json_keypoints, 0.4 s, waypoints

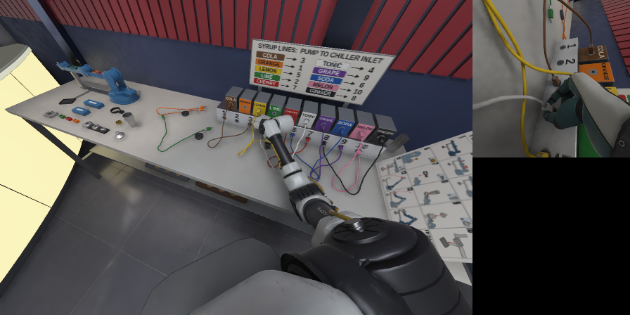R 622 -453 41, 40 -46 -79, 82 57 8, 3, tips 13 33 125, 16 58 126, 7 46 63, -11 43 56, -22 42 51. Base. Head -25 48. Camera 79 -38 600, 58 -28 -76, -42 -91 1
{"arm": {"points": [574.9, -397.5, 135.8, 613.0, -459.5, 39.6, 632.0, -446.3, 41.5], "thumb": [12.9, 33.4, 124.7], "index": [15.7, 57.5, 126.3], "middle": [6.6, 45.6, 62.7], "ring": [-10.6, 43.4, 55.6], "little": [-22.0, 41.8, 50.6]}, "base": [0.0, 0.0, 0.000], "head": [-0.436, 0.838]}

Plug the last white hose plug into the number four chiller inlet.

{"arm": {"points": [580.4, -402.9, 136.0, 619.3, -464.2, 39.9, 636.2, -452.7, 41.6], "thumb": [16.5, 53.1, 118.5], "index": [19.3, 36.6, 118.5], "middle": [6.5, 45.6, 62.8], "ring": [-10.1, 43.1, 55.7], "little": [-21.5, 41.9, 50.7]}}
